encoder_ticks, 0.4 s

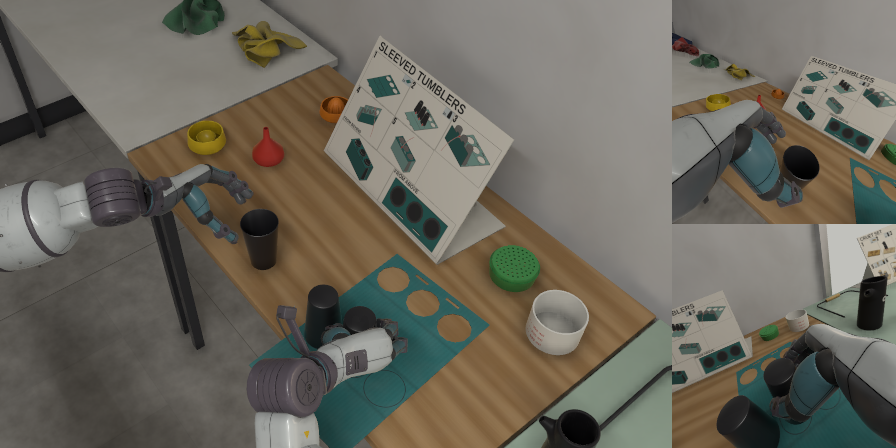R joints 59 18 -35 116 -2 -81 100, 790 -3 109, 51 56 -65, 74 -67 0, 53, tips 21 20 153, 30 92 154, 5 96 154. L joints 54 59 -23 115 35 -58 95, 790 342 133, 47 -54 -70, -76 -65 -1, 90, tips 22 -3 153, 30 -113 154, 6 -113 154. Torso joints 410. Base. Camera 287 -484 1125, 46 50 -73, 73 -68 0
2716,2250,1644,3369,2029,1128,3185,53,21,20,153,30,92,154,5,96,154,2660,2715,1787,3354,2445,1392,3133,90,22,-3,153,30,-113,154,6,-113,154,410,0,0,2048

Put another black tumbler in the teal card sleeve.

2709,2243,1636,3359,2016,1134,3187,39,23,38,151,30,81,152,6,88,153,2671,2682,1769,3330,2428,1393,3125,82,22,-7,153,30,-111,154,6,-111,154,410,0,0,2048
